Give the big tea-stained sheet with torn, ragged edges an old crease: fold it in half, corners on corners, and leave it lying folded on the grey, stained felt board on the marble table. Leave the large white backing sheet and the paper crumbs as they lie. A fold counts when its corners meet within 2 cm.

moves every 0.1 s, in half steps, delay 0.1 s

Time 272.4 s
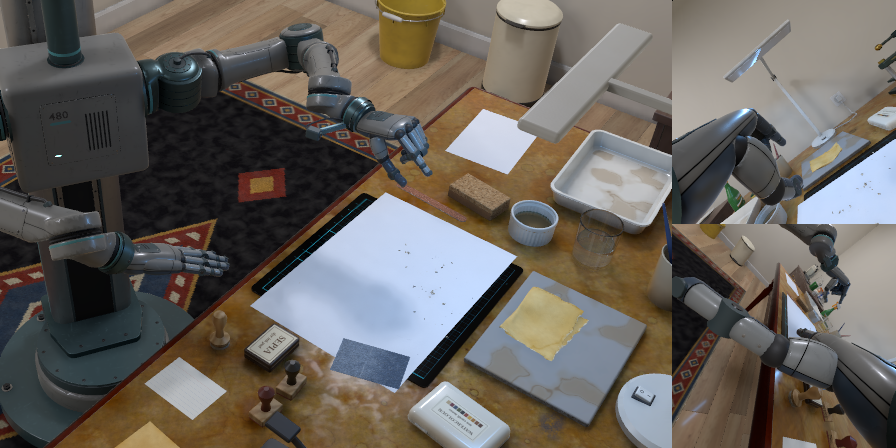C540 R449760518523597492579486559093t623508534i527641592m505650597r483641593l461620581e343717540 L550730570555571455445570545028t515485622i515420623m506464586r491469579l482468570e498735687

hold
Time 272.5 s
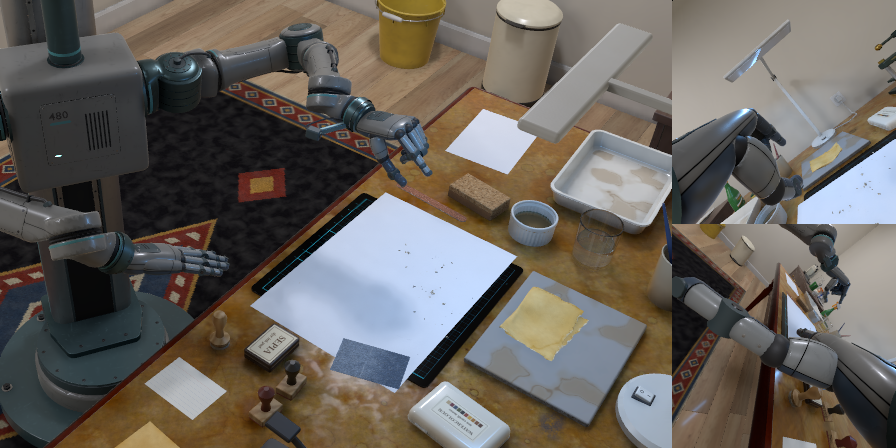C540 R449760518523597492579486559093t623508534i527641592m505650597r483641593l461620581e343717540 L550730570555571455445570545028t515485622i515420623m506464586r491469579l482468570e498735687

done
